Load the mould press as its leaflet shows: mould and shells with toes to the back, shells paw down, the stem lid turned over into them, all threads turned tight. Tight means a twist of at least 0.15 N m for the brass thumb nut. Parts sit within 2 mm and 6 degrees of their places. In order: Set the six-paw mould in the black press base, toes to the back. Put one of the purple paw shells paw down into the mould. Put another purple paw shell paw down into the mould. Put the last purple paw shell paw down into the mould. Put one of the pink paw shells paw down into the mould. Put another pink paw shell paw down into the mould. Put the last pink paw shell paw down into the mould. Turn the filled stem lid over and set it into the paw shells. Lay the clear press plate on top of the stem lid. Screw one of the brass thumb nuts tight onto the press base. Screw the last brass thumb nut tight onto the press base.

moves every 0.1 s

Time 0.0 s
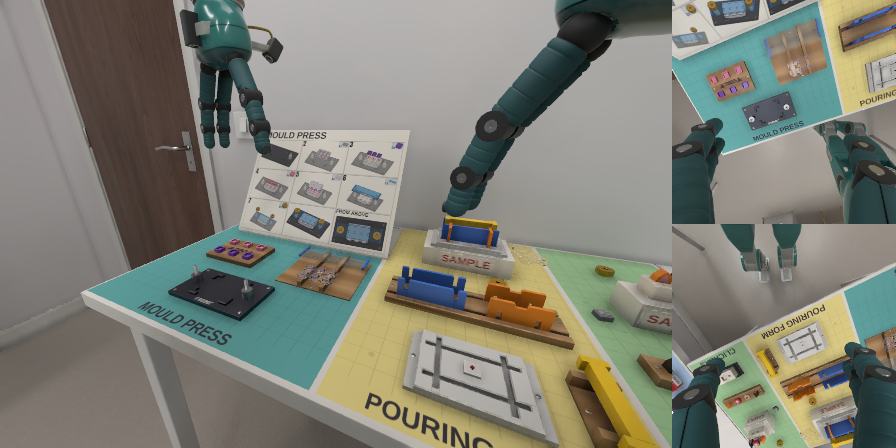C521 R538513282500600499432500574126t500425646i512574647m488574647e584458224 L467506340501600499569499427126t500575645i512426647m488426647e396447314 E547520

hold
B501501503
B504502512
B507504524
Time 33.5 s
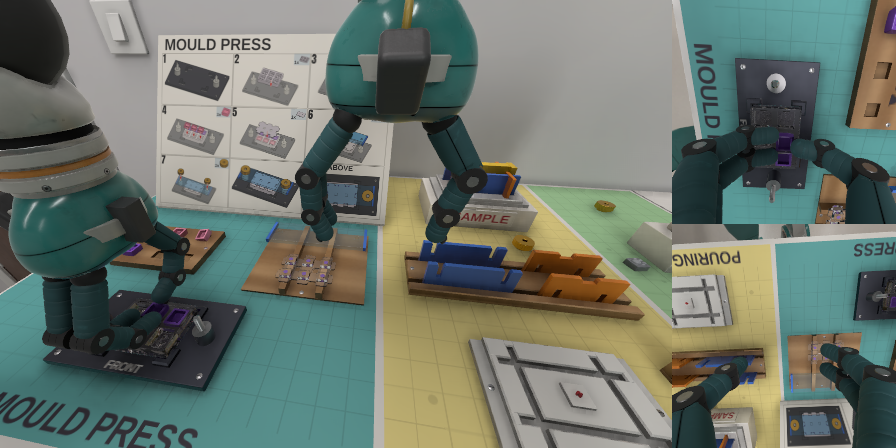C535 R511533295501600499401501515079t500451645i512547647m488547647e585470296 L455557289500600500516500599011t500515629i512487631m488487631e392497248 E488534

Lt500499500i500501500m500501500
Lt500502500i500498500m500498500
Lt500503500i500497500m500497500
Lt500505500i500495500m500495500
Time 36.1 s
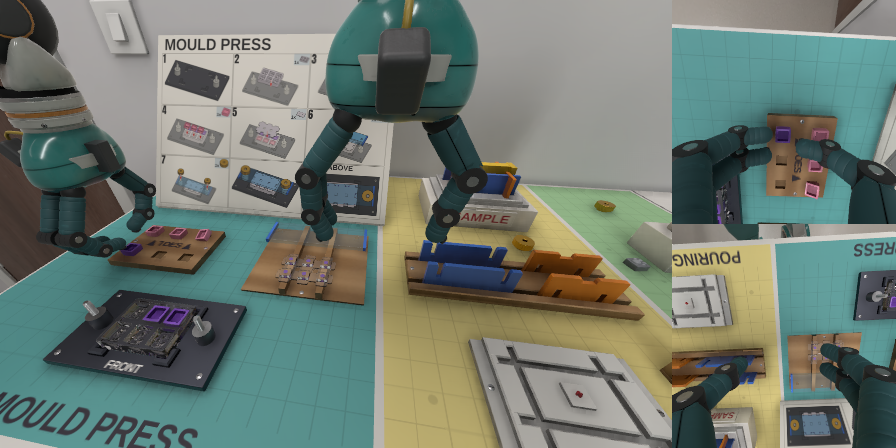C535 R511533295501600499401501515079t500451645i512547647m488547647e585470296 L430556316499600500516500599022t500520630i512481631m488481631e393491251 E488534

L501513499
L501510500t500494500i500505500m500504500
L500506500t500493500m500505500
L500502500i500505500m500505500
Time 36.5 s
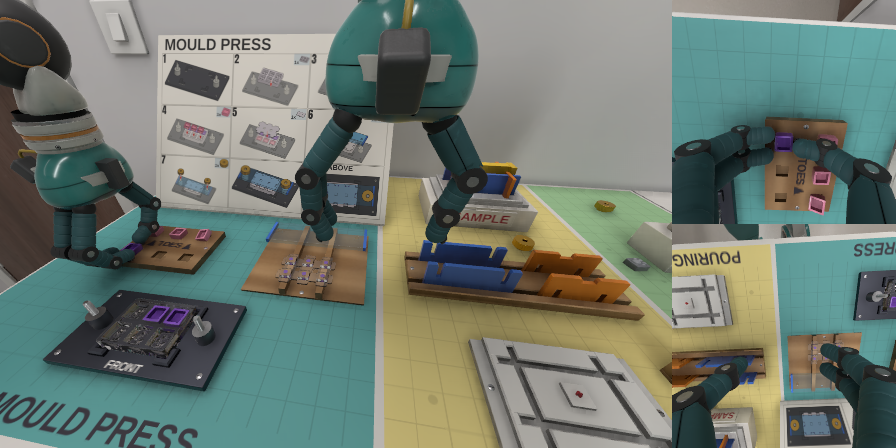C535 R511533295501600499401501515079t500451645i512547647m488547647e585470296 L431560316500600500516500599015t500516629i512484631m488484631e394493251 E488534

Lt500497500i500505500m500505500
Lt500502500i500501500m500501500
Lt500500499i500502499m500501499
L500500500t500498498i500502498m500502498
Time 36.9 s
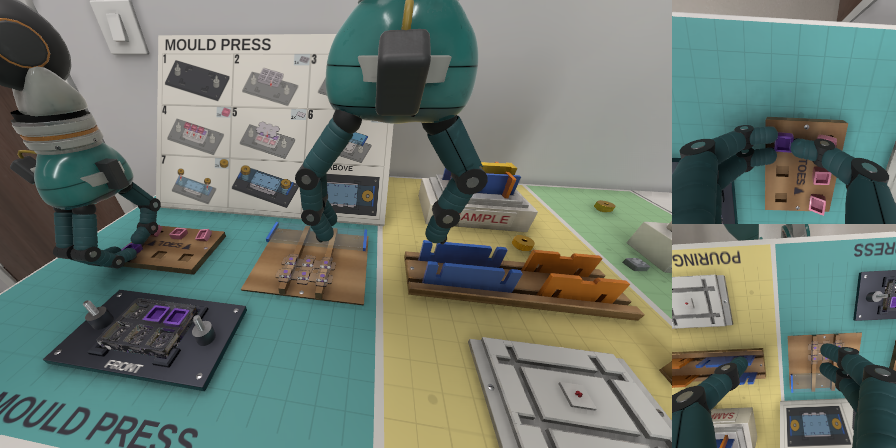C535 R511533295501600499401501515079t500451645i512547647m488547647e585470296 L430560316500600500516500599012t500515629i512486631m488486631e394493251 E488534

L500496500
L500489500t500497499i500503499m500502499
L501477499
L505469494t500497499i500503499m500503500
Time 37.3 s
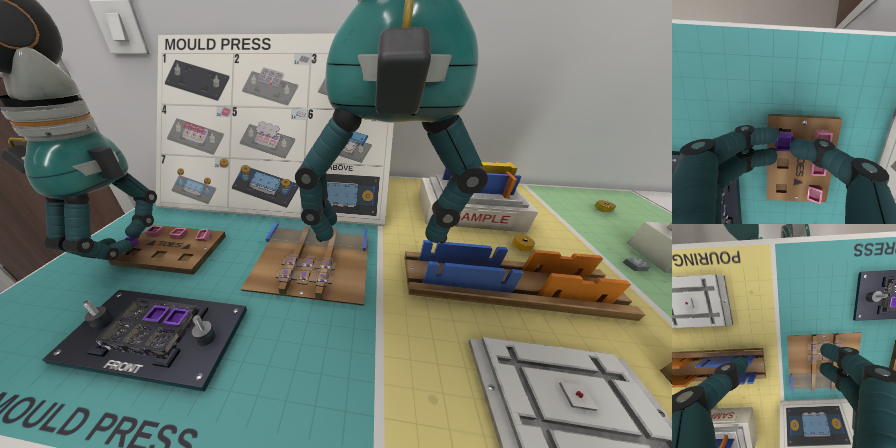C535 R511533295501600499401501515079t500451645i512547647m488547647e585470296 L431555316499600500516500599011t500515629i512487631m488486630e393490251 E488534

L516475478t500496498i500504498m500503499
L528487462t500495498m500504499
L534496453i500505498m500504498
L534499454t500495497
